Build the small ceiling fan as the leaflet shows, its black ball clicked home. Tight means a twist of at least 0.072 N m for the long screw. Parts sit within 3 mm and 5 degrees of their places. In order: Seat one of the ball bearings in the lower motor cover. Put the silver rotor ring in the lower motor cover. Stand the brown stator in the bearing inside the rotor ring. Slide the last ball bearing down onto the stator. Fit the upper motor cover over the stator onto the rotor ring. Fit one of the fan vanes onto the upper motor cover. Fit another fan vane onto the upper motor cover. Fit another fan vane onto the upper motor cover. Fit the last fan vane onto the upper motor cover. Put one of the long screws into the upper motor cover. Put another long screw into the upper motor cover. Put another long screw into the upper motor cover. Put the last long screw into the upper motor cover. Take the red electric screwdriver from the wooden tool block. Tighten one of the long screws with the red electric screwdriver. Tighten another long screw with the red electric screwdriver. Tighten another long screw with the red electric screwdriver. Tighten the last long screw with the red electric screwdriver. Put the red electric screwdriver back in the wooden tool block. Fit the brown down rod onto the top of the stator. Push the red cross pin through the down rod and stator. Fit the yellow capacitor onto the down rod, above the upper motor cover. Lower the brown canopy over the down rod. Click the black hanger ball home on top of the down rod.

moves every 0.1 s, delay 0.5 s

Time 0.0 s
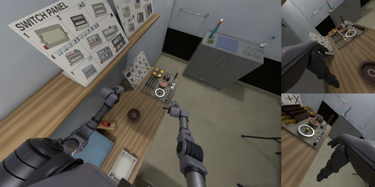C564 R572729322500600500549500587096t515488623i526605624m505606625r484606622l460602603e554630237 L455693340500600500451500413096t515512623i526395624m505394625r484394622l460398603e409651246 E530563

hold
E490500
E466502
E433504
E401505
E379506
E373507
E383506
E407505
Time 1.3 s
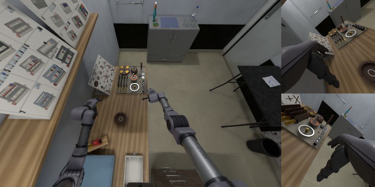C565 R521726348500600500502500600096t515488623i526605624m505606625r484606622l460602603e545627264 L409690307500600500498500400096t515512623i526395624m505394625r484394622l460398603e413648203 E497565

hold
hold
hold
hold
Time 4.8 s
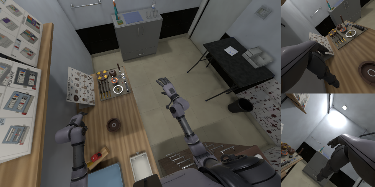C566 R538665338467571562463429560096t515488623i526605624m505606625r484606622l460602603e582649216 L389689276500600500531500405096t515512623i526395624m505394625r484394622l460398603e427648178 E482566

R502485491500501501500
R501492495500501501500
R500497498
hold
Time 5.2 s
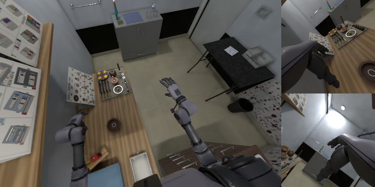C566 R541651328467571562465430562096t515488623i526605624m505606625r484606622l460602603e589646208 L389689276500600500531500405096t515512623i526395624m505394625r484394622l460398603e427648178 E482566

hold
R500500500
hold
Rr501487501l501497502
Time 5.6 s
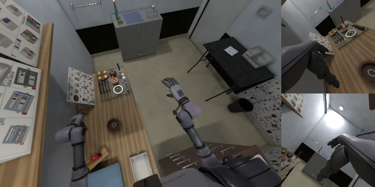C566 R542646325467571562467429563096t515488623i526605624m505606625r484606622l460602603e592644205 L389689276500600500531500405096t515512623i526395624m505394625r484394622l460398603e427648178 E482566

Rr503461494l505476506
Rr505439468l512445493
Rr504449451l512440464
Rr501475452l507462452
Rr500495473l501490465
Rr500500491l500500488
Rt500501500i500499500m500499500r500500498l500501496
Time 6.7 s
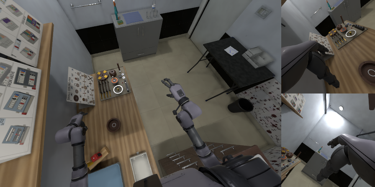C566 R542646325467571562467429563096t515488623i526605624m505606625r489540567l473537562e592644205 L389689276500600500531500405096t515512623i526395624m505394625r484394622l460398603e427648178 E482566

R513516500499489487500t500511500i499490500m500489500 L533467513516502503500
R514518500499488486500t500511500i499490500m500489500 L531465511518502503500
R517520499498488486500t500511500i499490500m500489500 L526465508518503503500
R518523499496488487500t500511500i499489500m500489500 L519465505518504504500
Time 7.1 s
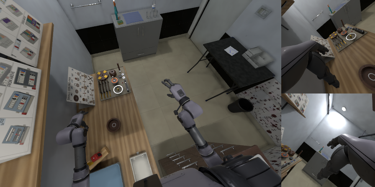C566 R543647325468573561460431561092t515493624i525600626m505601625r489540566l473538560e596643206 L393685278499600507530507405096t515512623i526395624m505394625r484394622l460398603e430648177 E482566

R522528499494489489500t500502500i500501500m500499500 L513467502518504504500
R527534498492489490500t500513499i500495499m500494499r500500499l500500499 L507468499518504504500
R530537498491492493500t499500500i500497500m500498500r500499500l500501500 L500471495516505505500
R531538499491496497500t500503500m500495500r500500501l500501500 L494472493516505505500
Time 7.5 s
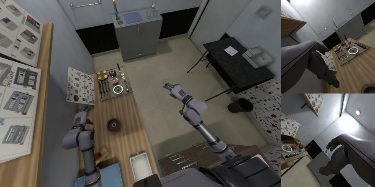C566 R549655325474579555438442553065t515506624i524587626m505587625r489540566l473537560e612634212 L407670283495595531526532409096t515512623i526395624m505394625r484394622l460398603e444651174 E482566

R532541498491501500500t500504500i500498500m500498500r500500501l500500501 L493476492514504504500
R533541497491505503500t502520497i499491499m500491498r500501498l500500498 L494484494510503503500
R533540497492508505500t500500501i500498500m500499500r500500499l500499500 L497491497506502502500
R532538498493511506500t500495501 L499497499
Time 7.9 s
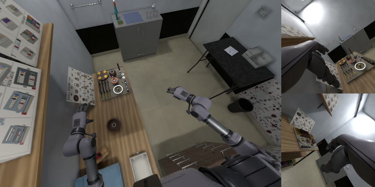C566 R560668323479587544422458546048t515517624i524580625m505579625r489540566l473537559e627620222 L411656285492583555518556419096t515512623i526395624m505394625r484394622l460398603e450650168 E482566

R526531498495511505500t499490501r500500501l500500501
R519524498496509504500i500502500 L499500500
R510513499498505502500
R504505499 L500500500
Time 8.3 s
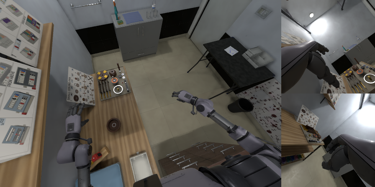C566 R574686322479592533424463554031t516527623i523573625m505573624r489540565l473538559e631615227 L409646282490571569510570429096t515512623i526395624m505394625r484394622l460398603e439645157 E482566

R502501499
R501500500500500500500
R500500500
hold
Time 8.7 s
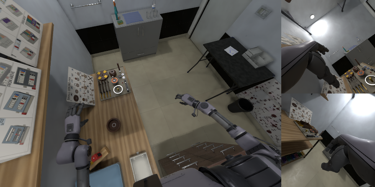C566 R584698321476592530435462566042t515518624i523576626m505575625r489540566l473538559e629617227 L409646282491571570510571430096t515512623i526395624m505394625r484394622l460398603e438644156 E482566

hold
B500499502
B501496508
L500500500 B502491516
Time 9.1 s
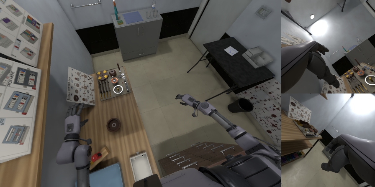C566 R584699321477592530436462567043t515518624i523576625m505575625r489540566l473538559e629617227 L409646282490571570510571430096t515512623i526395624m505394625r484394622l460398603e438644156 E482566

B504486524
B505483531
B506479539
B507475546
B508472551
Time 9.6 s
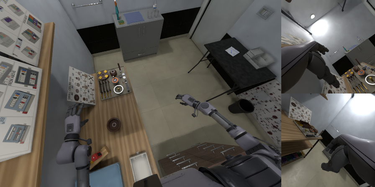C566 R584699322476592530435462566043t515518624i523576625m505575625r489540566l473538559e629617227 L408646282490571570510571430096t515512623i526395624m505394625r484394622l460398603e438644156 E482566

B509469557
B510466563
B511464568
B512462571
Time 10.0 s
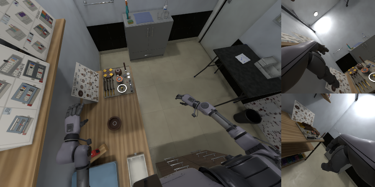C566 R585700326476592530435462566043t515518624i523576625m505575625r489540566l473538559e631619230 L410647284489571570511571430096t515512623i526395624m505394625r484394622l460398603e439645159 E482566

B513459576
B514457580
B514456582
B514455584
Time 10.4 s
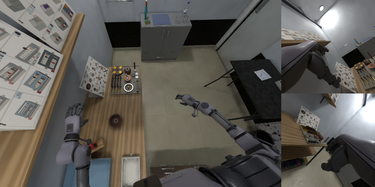C566 R584700324476592530434462564043t515518624i523576625m505575625r489540566l473538559e631618228 L410646279488571570512571430096t515512623i526395624m505394625r484394622l460398603e441645154 E482566

B514455584
B515454585
B515455584
B514456582
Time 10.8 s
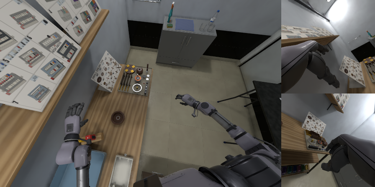C565 R582698327475592529433462564043t515518624i523576625m505575625r489540566l473538559e630616230 L409644281488571570513571430096t515512623i526395624m505394625r484394622l460398603e440642156 E482566

B513457580
B513459577
B513461573
B512463569
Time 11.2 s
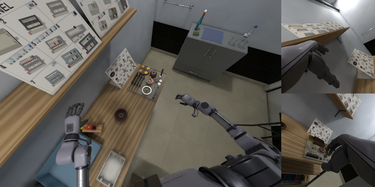C566 R588698327476592530434462565043t515518624i523576625m505575625r489540566l473538559e634616229 L413644284489571570512571430096t515512623i526395624m505394625r484394622l460398603e442643158 E482566

B510464566
B509467561
B509471555
B508474549
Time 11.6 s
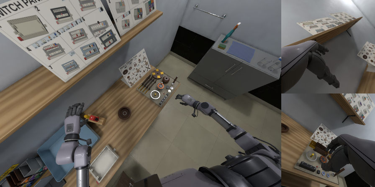C566 R587698322476592530434462565043t515518624i523576625m505575625r489540566l473538559e632616225 L412645279489571570511571430096t515512623i526395624m505394625r484394622l460398603e441643154 E482566

B507477543
B505480536
B504484529
B503488522
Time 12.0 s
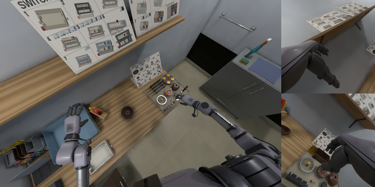C566 R588700323476592530434462565043t515518624i523576625m505575625r489540566l473538559e634618227 L413646280489571570511571430096t515512623i526395624m505394625r484394622l460398603e443645155 E482566

B502493514
B501497506
hold
hold
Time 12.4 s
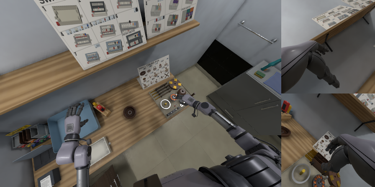C566 R586702320477592530436462567043t515518624i523576625m505575625r489540566l473538559e630620224 L410648281491571570510571430096t515512623i526395624m505394625r484394622l460398603e438647155 E482566

hold
R500502500 L500502500
R500507500e500507500 L500507500e500507500
R500513500e501514500 L500514500e499515500
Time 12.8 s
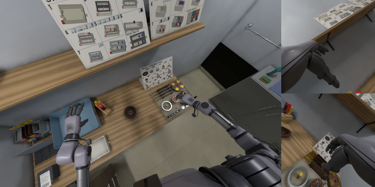C566 R588701321477592530436462566043t515518624i523576625m505575625r489540566l473538559e633619227 L412647282490571570510571430096t515512623i526395624m505394625r484394622l460398603e442646156 E482566

R500519500e501519500 L500519500e499520500
R500523500e499523500 L500523500e501521500
R500526500e497525500 L500525500e502521500
R500525500e497525500 L500525500e502521500
R500523500e499523500 L500523500e501521500
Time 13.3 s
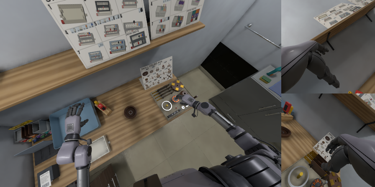C566 R588702321476592530436462566043t515518624i523576625m505575625r489540566l473538559e632620227 L412648282490571570510571430096t515512623i526395624m505394625r484394622l460398603e442646156 E482566

R500521500e500520500 L500521500e500521500
R500520500e500520500 L500521500e500521500
R500521500e500521500 L500521500e500521500
R500520500e501520500 L500520500e499521500
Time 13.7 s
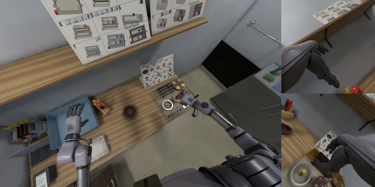C566 R585703319476592530436462566043t515518624i523576625m505575625r489540566l473538559e629621226 L409649280490571570510571430096t515512623i526395624m505394625r484394622l460398603e440646153 E482566

R500520500e501520500 L500519500e499521500
R500521500e500521500 L500521500e500521500
R500521500e500521500 L500521500e500521500
R500520500e500520500 L500520500e500521500
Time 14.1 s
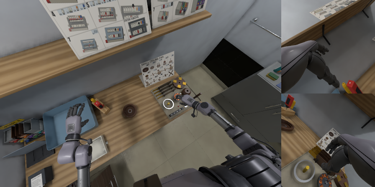C566 R589702320477592531436462567043t515518624i523576625m505575625r489540566l473538559e632621226 L413649283491571570509571430096t515512623i526395624m505394625r484394622l460398603e442646156 E482566

R500520500e501520500 L500520500e500521500
R500521500e500521500 L500521500e500521500
R500520500e501520500 L500520500e500520500
R500517500e503517500 L500517500e499520500
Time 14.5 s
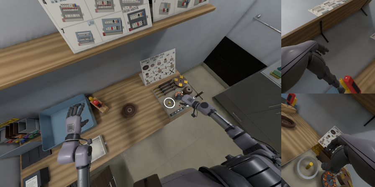C566 R586704322477592530436462567043t515518624i523576625m505575625r489540566l473538559e629622228 L410651284491571570509571430096t515512623i526395624m505394625r484394622l460398603e439648157 E482566

R500511500e505511501 L500511500e497517500
R501506500 L500506500
hold
hold
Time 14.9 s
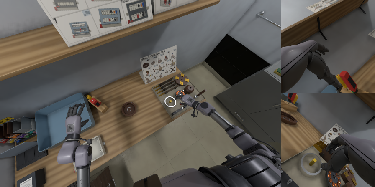C566 R586703323476592530435462566043t515518624i523576625m505575625r489540566l473538559e630622230 L411650283490571570510571430096t515512623i526395624m505394625r484394622l460398603e442647157 E482566

hold
hold
R510500500498498498500
R521500500495496496500
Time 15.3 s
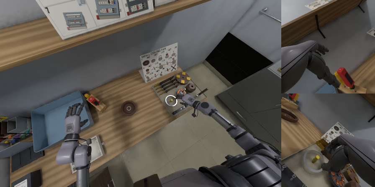C566 R590699320477592530436462567043t515518624i523576625m505575625r489540566l473538559e635618226 L414646283491571570509571430096t515512623i526395624m505394625r484394622l460398603e443645156 E482566

R533500501493494494500
R540500500491492492500
R545500500490491491500
R547502500490491491500
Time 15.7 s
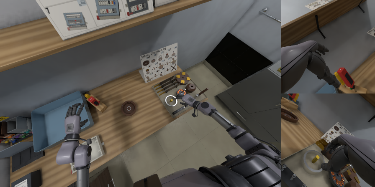C566 R590700320477592530436462567043t515518624i523576625m505575625r489540566l473538559e634618226 L414646283491571570509571430096t515512623i526395624m505394625r484394622l460398603e443644156 E482566

R545507500490491492500
R544513500490491492500
R537522500492493492500
R526529500494495494500
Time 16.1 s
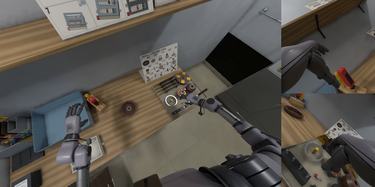C566 R603700320482596520428474564043t515518624i523576625m505575625r489540566l473538559e638611232 L414646283491571570509571430096t515512623i526395624m505394625r484394622l460398603e443644156 E482566

R512528499496497497500
R504523500
R501513500
R500505500
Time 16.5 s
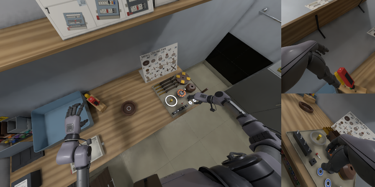C566 R623703319493600504418492556043t515518624i523576625m505575625r489540566l473538559e636612240 L414646283491571570509571430096t515512623i526395624m505394625r484394622l460398603e443644156 E482566

hold
hold
hold
hold
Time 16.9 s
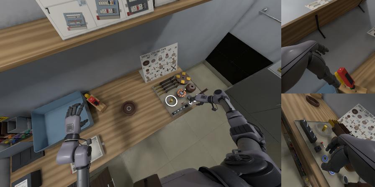C566 R631713319497600497415499552043t515518624i523576625m505575625r489540566l473538559e626622249 L414646283491571570509571430096t515512623i526395624m505394625r484394622l460398603e443645156 E482566

R501498494500497500500
R502495487500493500500
R503492479500489499500
R503490475500486500500
R504489474499486500500
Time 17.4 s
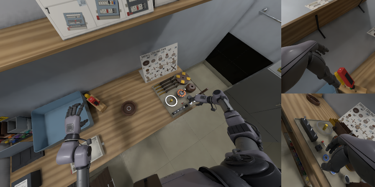C566 R631715319498600497415500552043t515518624i523576625m505575625r489540566l473538559e625623249 L414646283491571570509571430096t515512623i526395624m505394625r484394622l460398603e443644156 E482566

R504489475499486500500
R503491479499489500500
R502494486500493501500
R500497493500496501500
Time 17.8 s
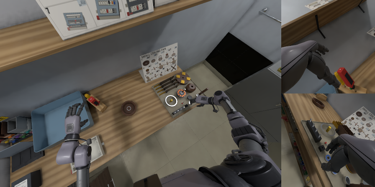C566 R631713313499600497410500543043t515518624i523576625m505575625r489540566l473538559e629620245 L414646283491571570509571430096t515512623i526395624m505394625r484394622l460398603e443644156 E482566

hold
R500500500
hold
hold
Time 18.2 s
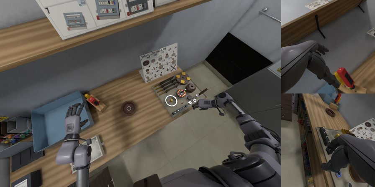C566 R633708303500600497403501525043t515518624i523576625m505575625r489540566l473538559e636613240 L414646283491571570509571430096t515512623i526395624m505394625r484394622l460398603e443644156 E482566

hold
B499497505
B496489519
B493478537
B492471550
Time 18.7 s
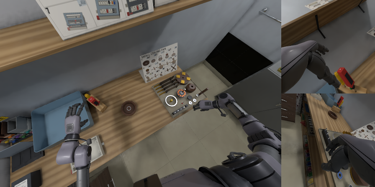C566 R633708301500600497402500522043t515518624i523576625m505575625r489540566l473538559e637612240 L414646283491571570509571430096t515512623i526395624m505394625r484394622l460398603e443644156 E482566

R502499501 B491469554
B492472548
B494480533
B497492513
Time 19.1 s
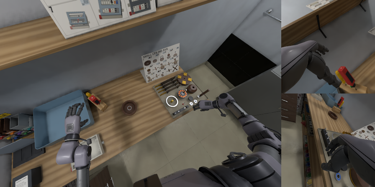C566 R632708303499600497402500520043t515518624i523576625m505575625r489540566l473538559e637612240 L414646281490571570510571430096t515512623i526395624m505394625r484394622l460398603e443645156 E482566

hold
hold
hold
hold
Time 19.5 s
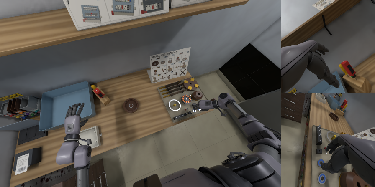C566 R626708305500600497402500520043t515518624i523576625m505575625r489540566l473538559e630612242 L408647283490571570511571430096t515512623i526395624m505394625r484394622l460398603e437645158 E482566

hold
R500501500
R501508500
R501515500
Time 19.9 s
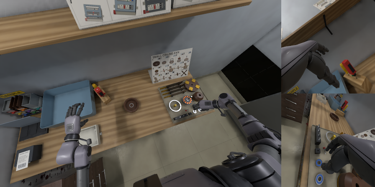C566 R630704304499600497402500520043t515518624i523576625m505575625r489540566l473538559e635608243 L412642282490571570510571430096t515512623i526395624m505394625r484394622l460398603e443641156 E482566

R500518499
R501516499
R501509499
R500503500
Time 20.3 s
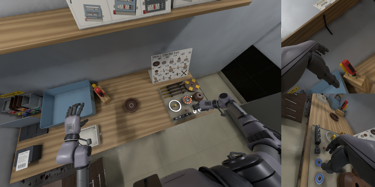C566 R631704304500600497402500520043t515518624i523576625m505575625r489540566l473538559e635608243 L412642282490571570510571430096t515512623i526395624m505394625r484394622l460398603e443641156 E482566

hold
hold
R500509500
R501518499
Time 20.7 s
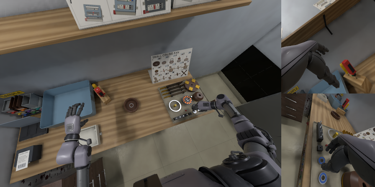C566 R631711304499600497402500520043t515518624i523576625m505575625r489540566l473538559e629615245 L412642282490571570510571430096t515512623i526395624m505394625r484394622l460398603e443641156 E482566

R499521499
R500517500
R500510500
hold
hold
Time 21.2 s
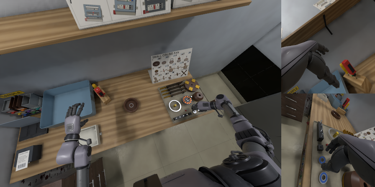C566 R631712304500600497402500520043t515518624i523576625m505575625r489540566l473538559e628616246 L412642282490571570510571430096t515512623i526395624m505394625r484394622l460398603e443641156 E482566

hold
hold
Rt500502500i500498500m500499500
Rt500505500i500495500m500495500
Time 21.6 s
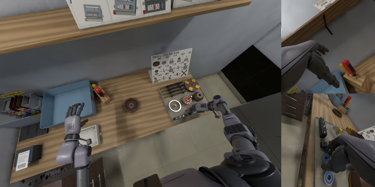C566 R631720304499600497402500520043t515518624i523576625m505575625r489540566l473538559e621621252 L412642282490571570510571430096t515512623i526395624m505394625r484394622l460398603e443641156 E482566

Rt500505500
Rt500505500i500495500m500495500
Rt500504500i500495500m500495500
Rt500504500i500495500m500495500
Rt500504500i499495500m500495500
Rt500499500i499495500m500495500
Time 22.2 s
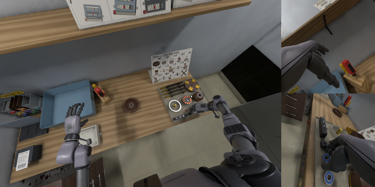C566 R631720304499600497402500520040t515520624i523574625m505574625r489540566l473538559e621621252 L412642282490571570510571430096t515512623i526395624m505394625r484394622l460398603e443641156 E482566

Ri500499500m500495500
Rt500502500i500498500m500499500
Rt501510498i500497499m500499499r500500499l500500499
Rt501515497i500494498m500497498r500500497l500500497
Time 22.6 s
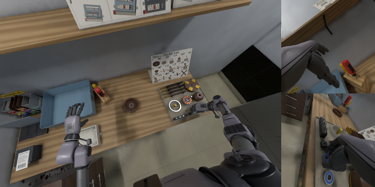C566 R631720304500600497402500520028t515525624i522568625m505568625r489540566l473538559e621621252 L412642282490571570510571430096t515512623i526395624m505394625r484394622l460398603e443641156 E482566

Rt501517496i499492498m500494498
Rt501515496r500500497
Ri499491498m500493498r500500497l500500498
Rt502514496l500500498
